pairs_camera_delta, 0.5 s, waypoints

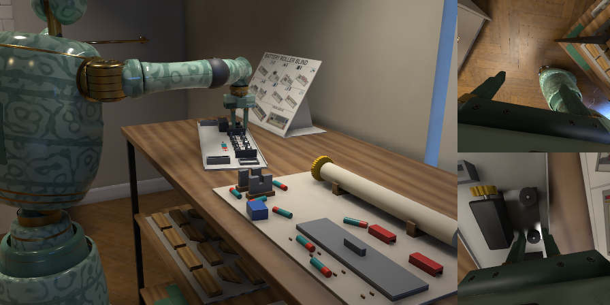R 40 -96 1707, 1 96 30, 98 -7 19, 33. L -677 -231 1819, 1 95 30, 81 17 -56, 110. Base. Camera 442, -1 -95 -30

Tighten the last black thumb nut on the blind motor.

R: position x=+0 y=+0 z=-1 rotation rx=+0.4 ry=+30.0 rz=+9.4 grip=-14 | L: position x=+0 y=+0 z=+0
